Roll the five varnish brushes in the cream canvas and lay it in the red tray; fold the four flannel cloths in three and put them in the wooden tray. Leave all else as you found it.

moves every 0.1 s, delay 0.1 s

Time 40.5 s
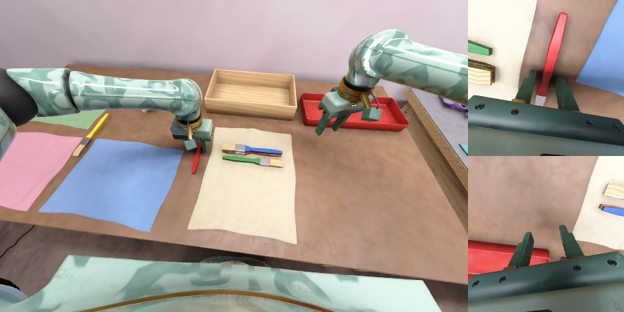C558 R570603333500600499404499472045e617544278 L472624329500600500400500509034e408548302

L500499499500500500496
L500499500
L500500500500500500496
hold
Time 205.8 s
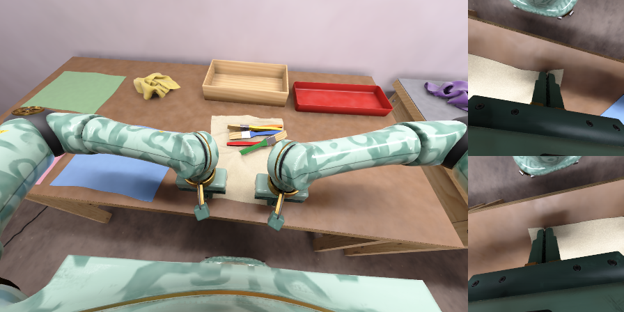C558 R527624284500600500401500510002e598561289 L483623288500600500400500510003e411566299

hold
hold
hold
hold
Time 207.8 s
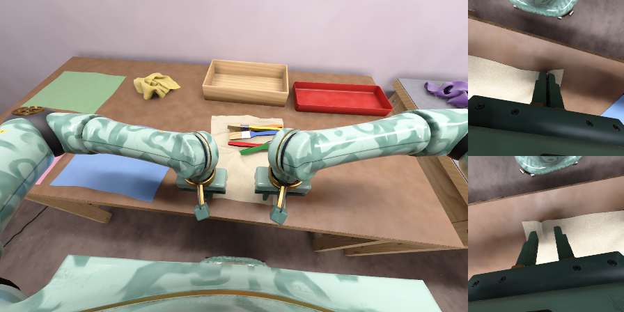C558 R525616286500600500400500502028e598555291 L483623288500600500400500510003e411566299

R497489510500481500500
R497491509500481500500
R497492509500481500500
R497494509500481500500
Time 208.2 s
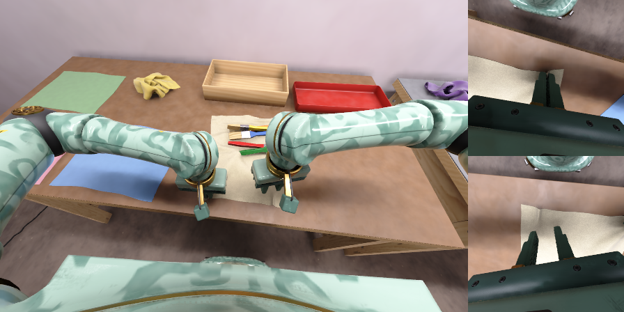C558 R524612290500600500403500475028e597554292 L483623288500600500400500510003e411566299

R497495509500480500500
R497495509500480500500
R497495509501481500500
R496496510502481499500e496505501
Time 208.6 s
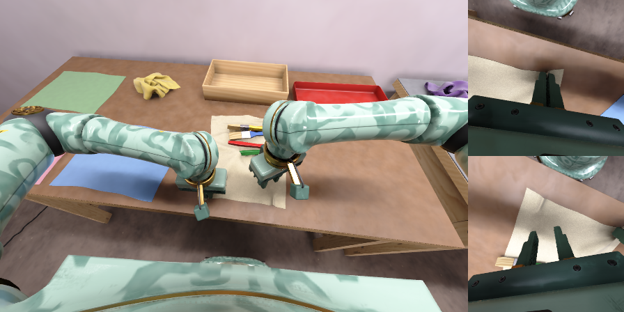C558 R523610294500600500414500449028e596554292 L483623288500600500400500510003e411566299

R496496510503481499500
R497497510504481499500
R497497510505481499500
R497497510505482499500
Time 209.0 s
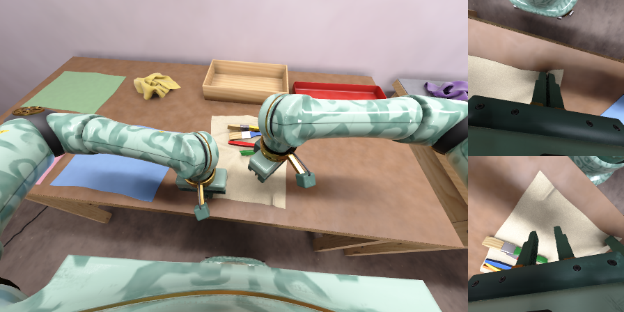C558 R521609299500600505432504427028e594556293 L483623288500600500400500510003e411566299

R497497510505482498500
R497498511505482498500
R497498511505481498500e496508500
R497499511506482497500
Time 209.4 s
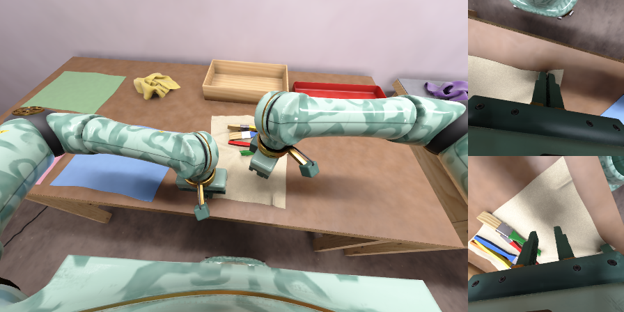C558 R520608303501599512454511412028e592558293 L483623288500600500400500510003e411566299

R497499510506482497500
R497499510506482496500
R497499511507482496500
R497499512507482495500
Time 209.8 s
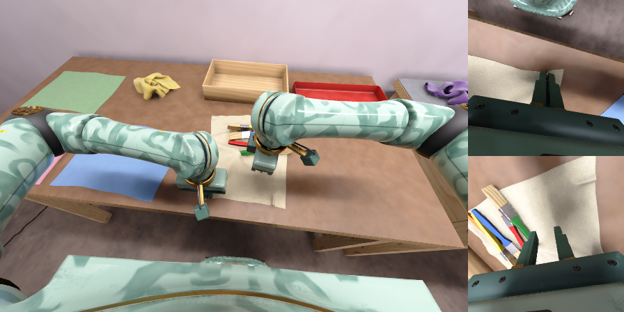C558 R519608308501598522479521405028e591560293 L483623288500600500400500510003e411566299

R497500511507483495500
R498501511507483495500
R498501511507483494500e497511498
R497501512507483494500
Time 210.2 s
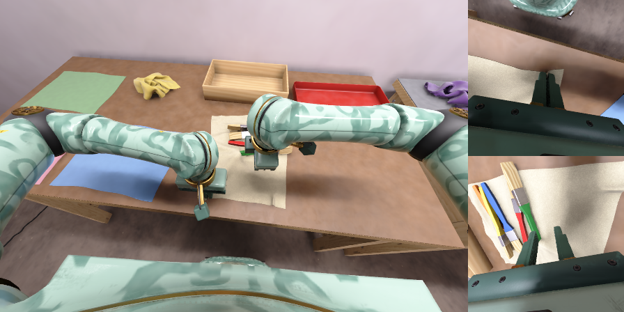C558 R518608312502595530502530405028e589562293 L483623288500600500400500510003e411566299

R497502513507484494500
R497503514508485493500
R497504514509486493500
R498509516510491495500
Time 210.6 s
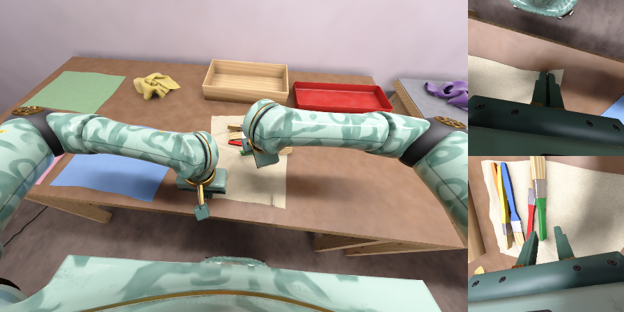C558 R517609319503591542530539413028e587567292 L483623288500600500400500510003e411566299

R499512516509497498500
R499509510
R499503503
R500500500
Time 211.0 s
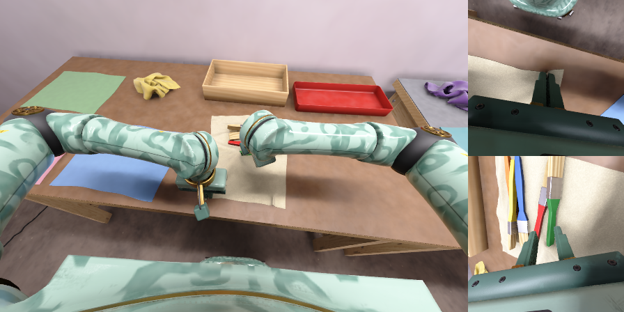C558 R516613324503587549533545417028e587571291 L483623288500600500400500510003e411566299

R500500500501500500500
hold
R500499499
R500499499499500501497
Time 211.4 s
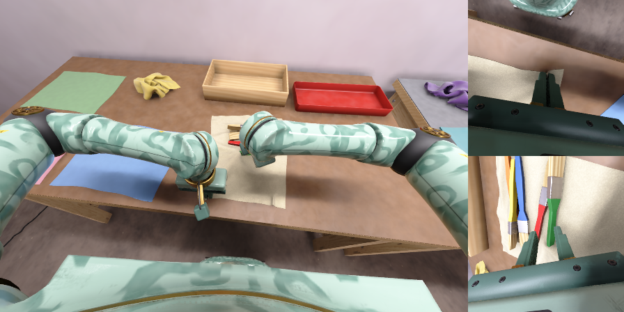C558 R516613324503587550533546418028e587571291 L483623288500600500400500510003e411566299

R501501501493503502500
R501502503487506503500
R500502502484507504497
R500503501484507503500
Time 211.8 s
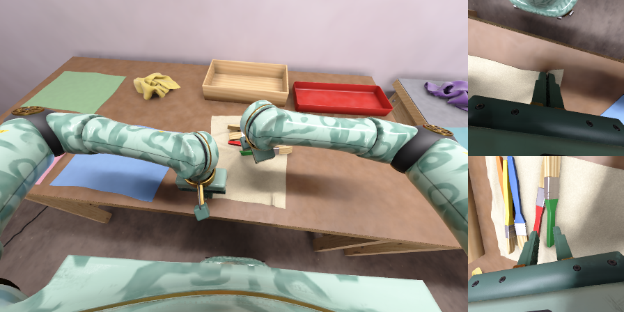C558 R516614325503592539527537411022e586570291 L483623288500600500400500510003e411566299

R501503500484507503500
R501503500484507503500
R501503500484507502500
R500504500484507502500
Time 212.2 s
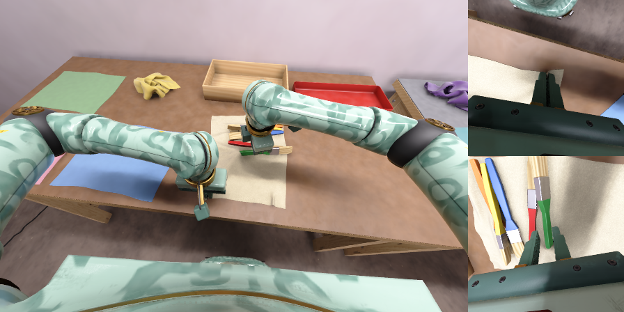C558 R517615325502599516516516403022e585568293 L483623288500600500400500510003e411566299

R500505499484508501500
R501506500485508501500e490501503
R501509501489505500500
R502513502493503500500
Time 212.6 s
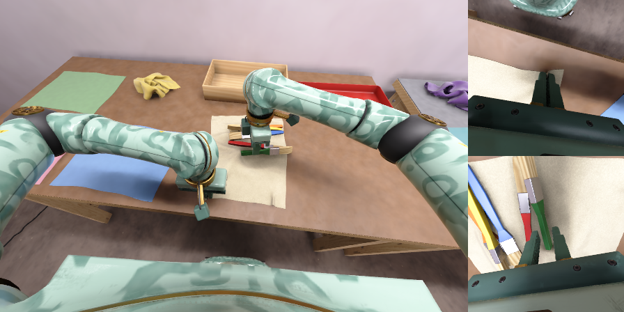C558 R517618325501600492505492400022e580567295 L483623288500600500400500510003e411566299

R501514501
R500513500
R500508500
hold
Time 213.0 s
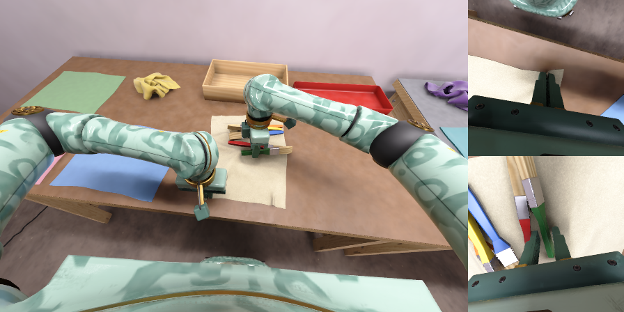C558 R517623326501599489504489401022e579570294 L483623288500600500400500510003e411566299

hold
R500500500500500500494
hold
R500499499500500500494
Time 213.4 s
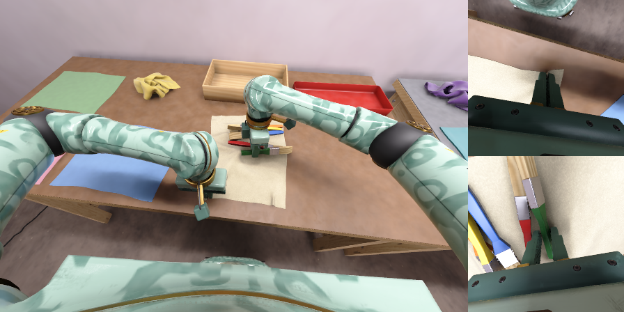C558 R517623326500599490504490401016e579570294 L483623288500600500400500510003e411566299

hold
R501499500500500500497
hold
R500500500500500500497
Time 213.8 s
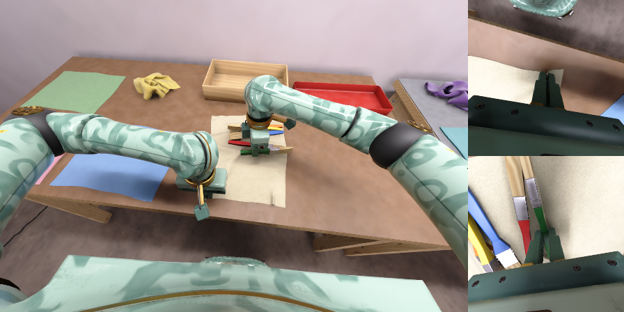C558 R517623326500599489504489401010e579570294 L483623288500600500400500510003e411566299

hold
hold
R500499499500500500497
hold
hold
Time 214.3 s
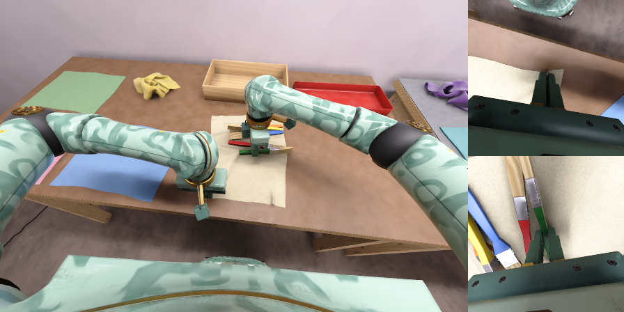C558 R517623326501599489504489401010e579570294 L483623288500600500400500510003e411566299

R505499500
R509498500
R512497500
R512496500
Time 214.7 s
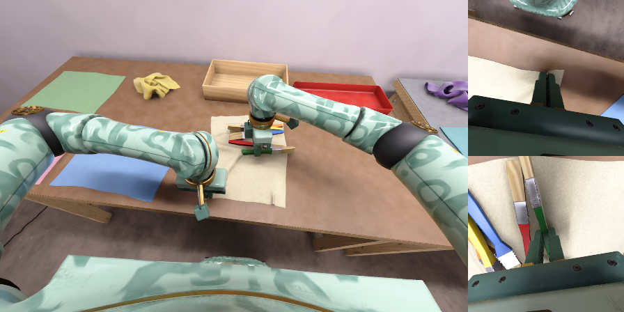C558 R519623326500599489504489401010e581570293 L483623288500600500400500510003e411566299

R512497500
R511497500
R512497500
R512497501
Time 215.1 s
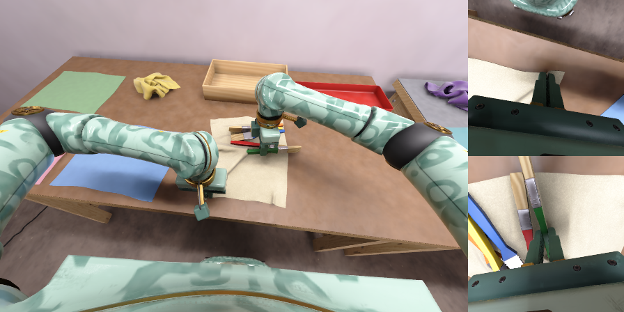C558 R524622326500599489504489401010e585569292 L483623288500600500400500510003e411566299

R512497501
R511496500
R507493499
R503490498
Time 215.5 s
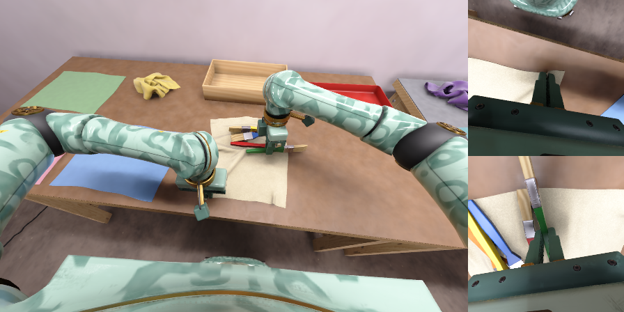C558 R529620326500599490504490401010e589568291 L483623288500600500400500510003e411566299

R500488498
R499487498
R499487498
R500488498
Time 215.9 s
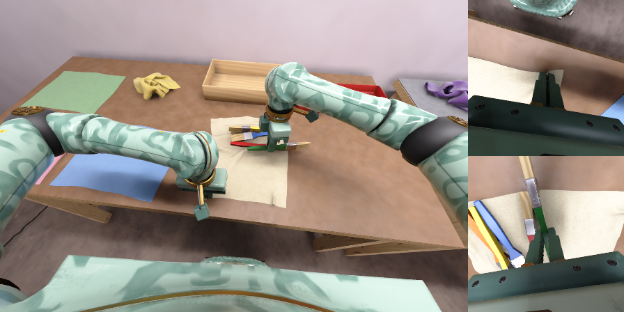C558 R529615325500599490504490401010e590564292 L483623288500600500400500510003e411566299

R500493498
hold
hold
hold
L500500500500500500525
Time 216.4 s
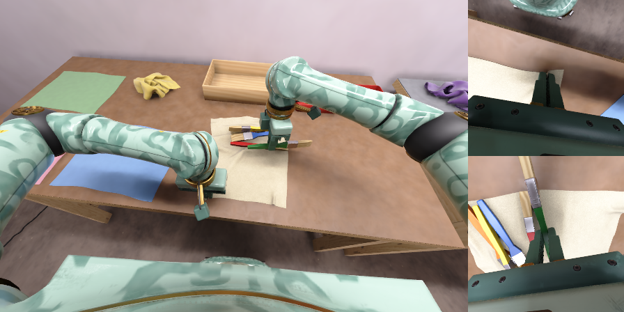C558 R529613325501599489504489401010e590563292 L483623288500600500400500510003e411566299

hold
L499493500
L496484501e497490502
L491477502e491485501
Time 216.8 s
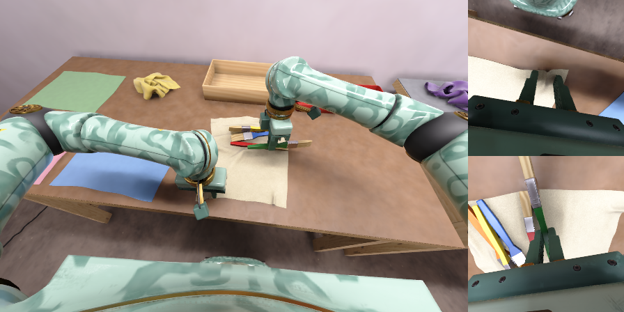C558 R529613325500599489504489401010e590563292 L482620289500600500400500510028e410564299

L485474504e485481499
L476474507e475478493
L468476510500500501503e467480486
R500499499 L462480512
